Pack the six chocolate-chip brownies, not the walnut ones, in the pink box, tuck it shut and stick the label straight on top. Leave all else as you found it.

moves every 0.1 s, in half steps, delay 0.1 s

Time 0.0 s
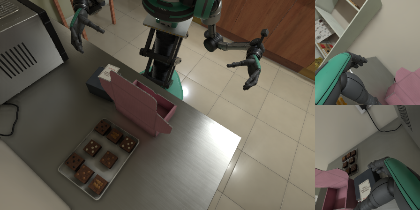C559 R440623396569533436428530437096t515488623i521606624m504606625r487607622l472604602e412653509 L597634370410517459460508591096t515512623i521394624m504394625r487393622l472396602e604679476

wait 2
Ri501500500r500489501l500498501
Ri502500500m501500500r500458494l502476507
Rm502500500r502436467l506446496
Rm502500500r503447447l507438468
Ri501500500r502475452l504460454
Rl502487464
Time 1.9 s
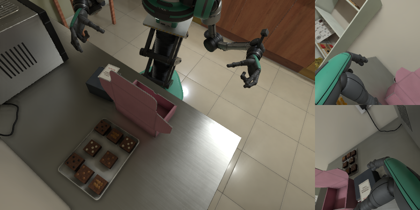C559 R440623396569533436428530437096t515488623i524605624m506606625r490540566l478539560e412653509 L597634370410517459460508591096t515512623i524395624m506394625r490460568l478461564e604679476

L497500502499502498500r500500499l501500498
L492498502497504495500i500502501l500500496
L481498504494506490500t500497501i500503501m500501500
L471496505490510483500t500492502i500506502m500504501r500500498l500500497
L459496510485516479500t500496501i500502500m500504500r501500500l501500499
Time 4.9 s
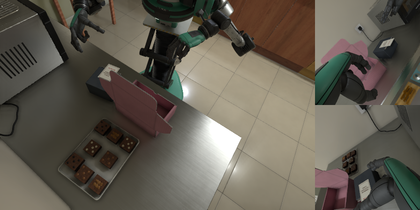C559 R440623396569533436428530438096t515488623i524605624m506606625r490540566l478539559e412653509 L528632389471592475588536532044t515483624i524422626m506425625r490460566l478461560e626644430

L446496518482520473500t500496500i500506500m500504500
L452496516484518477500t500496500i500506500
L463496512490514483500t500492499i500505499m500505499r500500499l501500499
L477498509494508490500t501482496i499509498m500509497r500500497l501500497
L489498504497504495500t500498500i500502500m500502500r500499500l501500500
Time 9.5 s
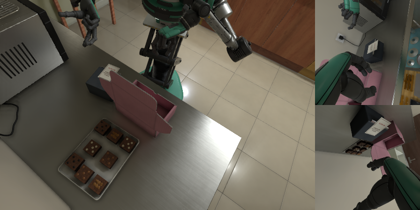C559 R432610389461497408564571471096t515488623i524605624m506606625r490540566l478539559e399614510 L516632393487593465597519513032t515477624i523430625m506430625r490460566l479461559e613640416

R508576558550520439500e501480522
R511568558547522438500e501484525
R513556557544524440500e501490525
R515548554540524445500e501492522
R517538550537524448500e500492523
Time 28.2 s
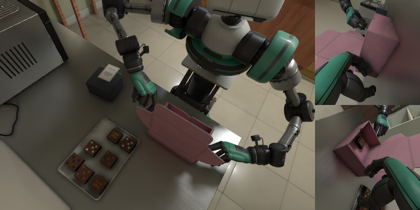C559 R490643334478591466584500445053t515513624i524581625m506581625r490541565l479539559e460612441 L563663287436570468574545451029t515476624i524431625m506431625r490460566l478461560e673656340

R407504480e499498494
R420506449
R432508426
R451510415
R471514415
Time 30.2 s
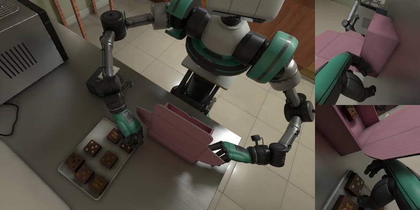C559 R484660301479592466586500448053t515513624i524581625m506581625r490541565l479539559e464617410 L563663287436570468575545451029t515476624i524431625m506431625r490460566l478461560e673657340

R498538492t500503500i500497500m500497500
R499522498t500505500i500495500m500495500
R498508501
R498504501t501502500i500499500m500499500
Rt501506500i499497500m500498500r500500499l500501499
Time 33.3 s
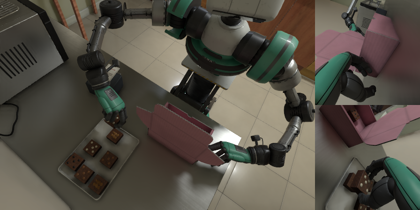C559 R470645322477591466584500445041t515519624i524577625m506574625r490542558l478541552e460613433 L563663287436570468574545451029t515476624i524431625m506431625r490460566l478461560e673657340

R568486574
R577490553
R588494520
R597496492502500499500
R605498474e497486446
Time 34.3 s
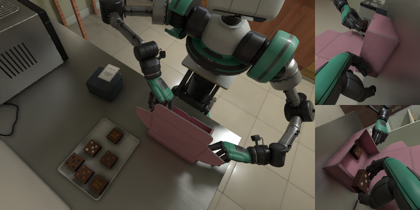C559 R516643326477591466583501445041t515519624i524577625m506574625r490542558l478541552e461609421 L563663287436570468575545451029t515476624i524431625m506431625r490460566l478461560e673656340

R561538474
R538554482
R518568492
R506572499
R501562502
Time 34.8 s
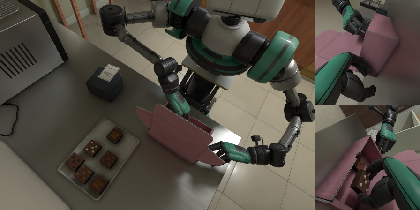C559 R528656320477591466583500445041t515519624i524577625m506574625r490542558l478541552e463614412 L563663287436570468575545451029t515476624i524431625m506431625r490460566l478461560e673657340

R503546498
R510528494
R519514489e507500480
R527504482
R532502479
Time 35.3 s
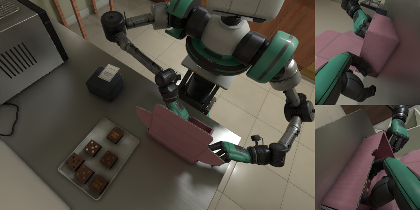C559 R530665319478591466583500445041t515519624i524577625m506573625r490542558l478541552e464616408 L563663287436570468575545451029t515476624i524431625m506431625r490460566l478461560e673657340

R528502481t500504500i499497500m501500500r500500501l501500501
R521500485t500499500i500501500m500504500r500499504l500500503
R513500490t500496500i500503500m500506500r501497505l500499503
Rt500496500i500503500m500506501r500499507l501497504
R502494499t500496500m500505501l501498504
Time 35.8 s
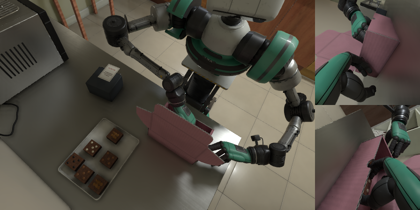C559 R536665315477591466583500445047t515516624i524578625m506577625r490540562l478540555e467617403 L563663287436570468575545451029t515476624i524431625m506431625r490460566l478461560e673657340

R501486502t500498500l501499504
R499468503r500500501l500500502
R495450503m500499500
R490430506
R481422511i500501500m500500499
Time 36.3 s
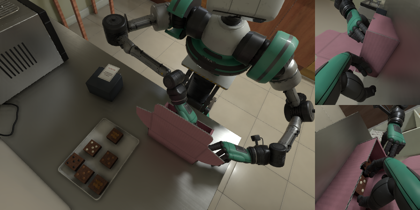C559 R536657315478591466584500445052t515513624i524580625m506581626r490540566l479539559e466613404 L563663287436570468575545451029t515476624i524431625m506431625r490460566l478461560e673657340

R463428524m500501500
R445446537t500498500i500502500m500502500e479474559
R426468548i500502500
R412484551
R402496550m500501500
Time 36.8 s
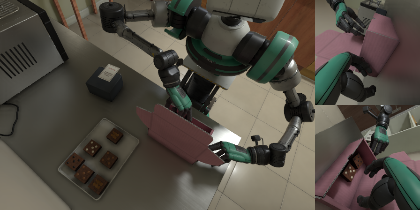C559 R523643324478591466584500445055t515512624i524582625m506582625r490540566l479539559e461609420 L563663287436570468574545451029t515476624i524431625m506431625r490460566l478461560e673657340

R398500543
R393500534
R391500527e501504569
R392500521e503500554
R396500512e503500537
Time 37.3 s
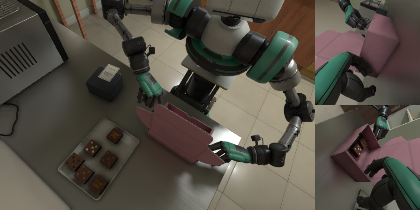C559 R496643334478591466584500445056t515512624i524582625m506582625r490540566l479539559e460611441 L563663287436570468574545451029t515476624i524431625m506431625r490460566l478461560e673657340

R404504491
R414506467
R424508438
R434508418
R449510407e503502410
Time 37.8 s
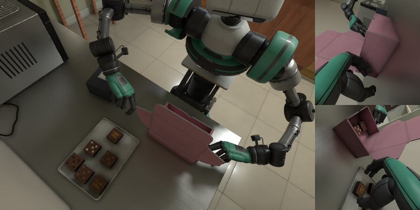C559 R473644326478592466584500445056t515512624i524582625m506582625r490540566l479539559e460613433 L563663287436570468575545451029t515476624i524431625m506431625r490460566l478461560e673657340

R462514402e510500406
R479516396499498503500e519502397
R497520395e528506396
R508520403498498501500e533506405
R512518417498498501500e535504417
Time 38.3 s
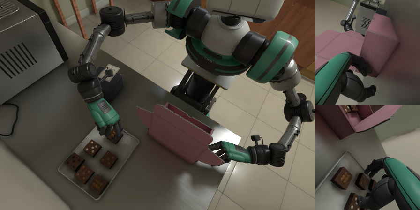C559 R466649301479592467584500446056t515512624i524582625m506582625r490540566l479539559e465614407 L563663287437570468575545451029t515476624i524431625m506431625r490460566l478461560e673656340

R511514440
R508508463
R503502482
R501500495498500501500
hold
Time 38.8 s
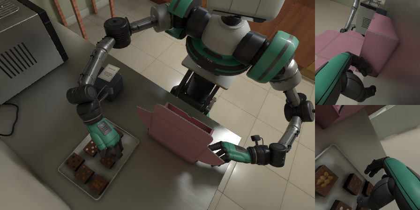C559 R467652290479592466585500447056t515512624i524582625m506582625r490540566l479539559e469614397 L563663287436570468575545451029t515476624i524431625m506431625r490460566l478461560e673656340

hold
R500510496
R498524489
R499544482
R497556479t500501500
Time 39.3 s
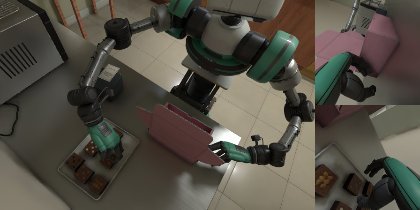C559 R467655288479592466585500447056t515512624i524582625m506582625r490540566l479539559e471617395 L563663287436570468575545451029t515476624i524431625m506431625r490460566l478461560e673656340

R497554483t501506500i500497500m500498500r500500499l500501500
R498540492t500503500i500498500r500501500
R497520499t500505500i500495500m500495500r500500501
R500508500t500504500i500495500m500495500r500500501
Ri500495500m500495500
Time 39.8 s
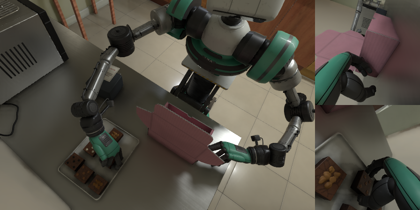C559 R467665285479592466585500447048t515516624i524579625m506579625r490540566l478539559e473621393 L563663287436570468575545451029t515476624i524431625m506431625r490460566l478461560e673656340

R500500500i500498500m500499500r500500499
Rt501508499i499497499m500497499r500500497l501500498
hold
Rr500500497l501500497
Ri500496500r500500497
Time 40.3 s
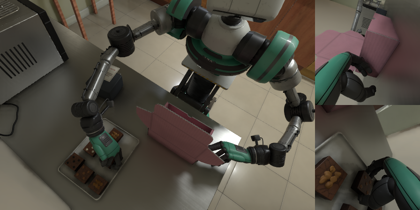C559 R467665285479591466585500447044t515518624i523577625m506577625r490540563l479540557e473621393 L563663287436570468575545451029t515476624i524431625m506431625r490460566l478461560e673656340

Rr500500497l500500498
R501492502r500500497l500500498
R502480503m500497500r500500497l500501498
R504464507l500501498e491478508
R507452508r500501498l500501498
R505456509t500507499m500496499
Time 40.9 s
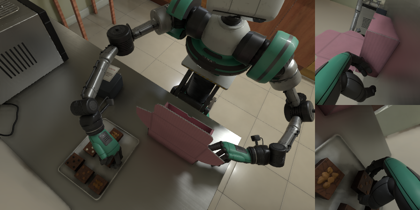C559 R467660286479591466585500447044t515518624i524577625m506577625r490540559l478540553e472617394 L563663287436570468575545451029t515476624i524431625m506431625r490460566l478461560e673657340

R506470506500498500500r500501499
R501484502r500501499
R500494500
Rr500501499
hold
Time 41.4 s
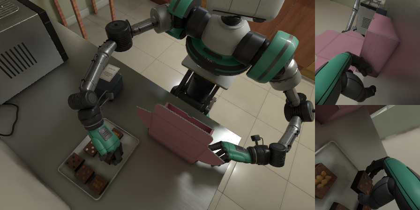C559 R468655287479591465585500448044t515518624i524577625m506576625r490542558l478541552e471616395 L563663287436570468575545451029t515476624i524431625m506431625r490460566l478461560e673657340

R499498503
R499496510501500502500
R498492524502502503500
R495484547503502505500
R492478570504502507500
R489472589507502508500
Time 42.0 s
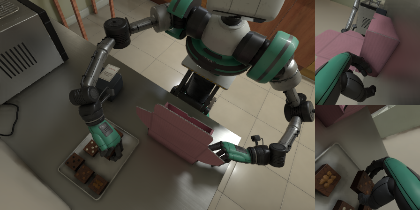C559 R467653294476591467585503447043t515518624i524577625m506576625r490542557l478541552e466614404 L563663287436570468574545451029t515476624i524431625m506431625r490460566l478461560e673657340

R493470599508504509500e467476591
R506470603507504508500e473476592
R522474601506502506500e480482593
R539480600e487490593
R553482594503500501500
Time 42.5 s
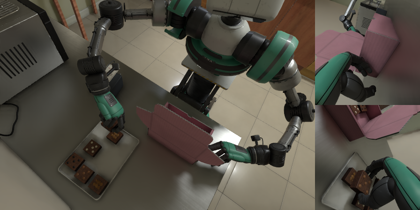C559 R468646319468591472583512445043t515518624i524577625m506576625r490542557l478541552e460610428 L563663287436570468574545451029t515476624i524431625m506431625r490460566l478461560e673657340

R563484581
R572486564
R584490537
R591492510
R599496484e498488457
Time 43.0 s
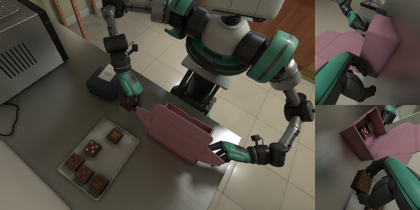C559 R487643335468591472583512445043t515518624i524577625m506576625r490542557l478541552e460609438 L563663287436570468574545451029t515476624i524431625m506431625r490460566l478461560e673657340

R605498469e501484434
R609500465e507484417
R606500464e510486418
R597510467e514492420
R582520471e518498427
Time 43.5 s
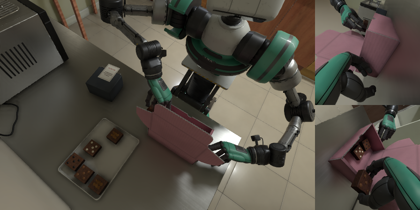C559 R513643327468591473583513445043t515518624i524577625m506576625r490542557l478541552e462605418 L563663287436570468575545451029t515476624i524431625m506431625r490460566l478461560e673657340

R561540478e514508448
R539558487
R518570494
R506572499
R500560500
